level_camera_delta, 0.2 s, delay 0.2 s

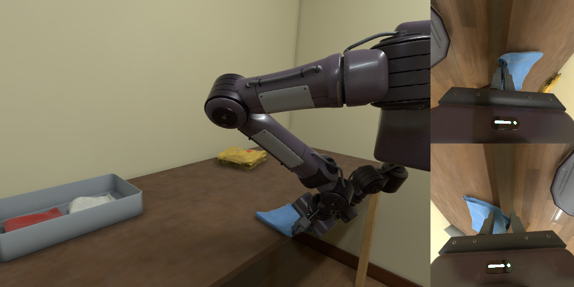R 339 460 819, -53 80 27, 56 58 -59, 35. L 256 451 757, -24 80 56, -56 -58 59, 5. Base. Camera 1271, 0 25 97, 100 -2 0

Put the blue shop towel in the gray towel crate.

R507506493500500500528 L500502500499500499495 B500500500
